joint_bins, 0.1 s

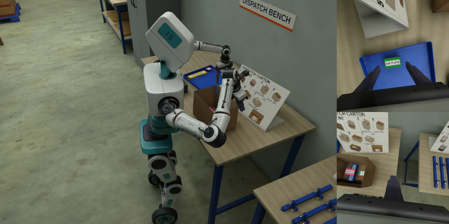R joints 112 61 -70 116 101 -101 44, 431 -246 1201, 41 11 -91, 26 -97 0, 0. L joints 101 50 -114 63 103 -80 -60, 556 429 939, 0 0 -100, -94 -33 0, 92. Torso joints 389. Base. Camera -69 -1260 2074, 8 77 -64, 99 -13 -3

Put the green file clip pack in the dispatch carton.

128 128 128 128 128 128 128 2 122 127 129 126 127 133 128 184 128 128 128 128
